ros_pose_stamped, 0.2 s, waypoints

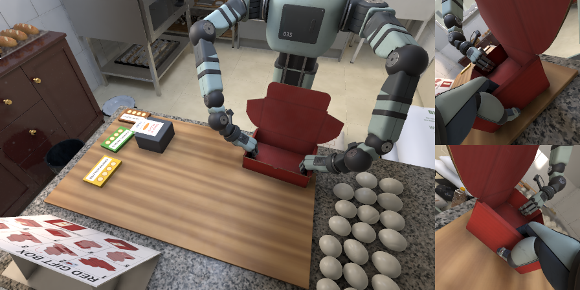R 490 -48 787, -20 6 -98, 2 100 6, 3, tips 15 32 102, 18 47 104, 4 48 103, -10 48 101. L 488 177 786, -21 -7 -98, 0 100 -7, 9, tips 12 -23 105, 17 -45 106, 3 -45 105, -11 -43 103. Base. Camera 1096 100 1514, -60 -28 -75, -40 92 -2
right_pose: {position: {x: 0.4897, y: -0.0478, z: 0.7867}, orientation: {x: -0.005, y: -0.994, z: -0.031, w: 0.101}}
right_gripper: {position: 0.0029}
right_thumb: {thumb_x: 0.0151, thumb_y: 0.0321, thumb_z: 0.1021}
right_index: {index_x: 0.0183, index_y: 0.0472, index_z: 0.1041}
right_middle: {middle_x: 0.0045, middle_y: 0.0480, middle_z: 0.1034}
right_ring: {ring_x: -0.0099, ring_y: 0.0484, ring_z: 0.1013}
left_pose: {position: {x: 0.4880, y: 0.1775, z: 0.7857}, orientation: {x: -0.001, y: -0.994, z: 0.034, w: 0.106}}
left_gripper: {position: 0.0093}
left_thumb: {thumb_x: 0.0125, thumb_y: -0.0233, thumb_z: 0.1045}
left_index: {index_x: 0.0174, index_y: -0.0454, index_z: 0.1055}
left_middle: {middle_x: 0.0032, middle_y: -0.0450, middle_z: 0.1053}
left_ring: {ring_x: -0.0110, ring_y: -0.0435, ring_z: 0.1029}
base: {forward: 0.0000, left: 0.0000, turn_left: 0.000}

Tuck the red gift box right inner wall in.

right_pose: {position: {x: 0.4878, y: -0.0472, z: 0.7770}, orientation: {x: -0.008, y: -0.994, z: -0.029, w: 0.104}}
right_gripper: {position: 0.0005}
right_thumb: {thumb_x: 0.0188, thumb_y: 0.0654, thumb_z: 0.0805}
right_index: {index_x: 0.0160, index_y: 0.0267, index_z: 0.0936}
right_middle: {middle_x: 0.0043, middle_y: 0.0395, middle_z: 0.0995}
right_ring: {ring_x: -0.0096, ring_y: 0.0444, ring_z: 0.0999}
left_pose: {position: {x: 0.4891, y: 0.1786, z: 0.7790}, orientation: {x: -0.001, y: -0.994, z: 0.030, w: 0.106}}
left_gripper: {position: 0.0000}
left_thumb: {thumb_x: 0.0145, thumb_y: -0.0413, thumb_z: 0.0985}
left_index: {index_x: 0.0173, index_y: -0.0374, index_z: 0.1015}
left_middle: {middle_x: 0.0042, middle_y: -0.0380, middle_z: 0.1023}
left_ring: {ring_x: -0.0100, ring_y: -0.0395, ring_z: 0.1009}
base: {forward: 0.0000, left: -0.0001, turn_left: 0.000}
